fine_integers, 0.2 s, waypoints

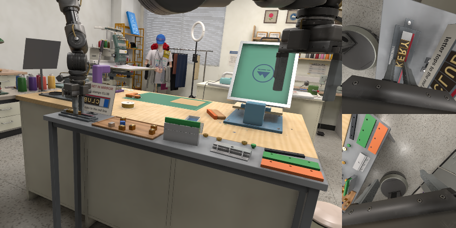R 585 -240 247, 0 0 -100, 0 -100 0, 110. L 169 488 33, 0 0 -100, 73 69 0, 20. Base. Camera 152 -589 295, 38 89 -24, 93 -37 8
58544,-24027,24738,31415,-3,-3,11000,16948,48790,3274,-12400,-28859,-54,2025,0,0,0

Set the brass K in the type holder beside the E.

58550,-24028,24727,31416,-2,-2,11000,16914,48776,3234,-12398,-28853,-48,3383,3,1,2
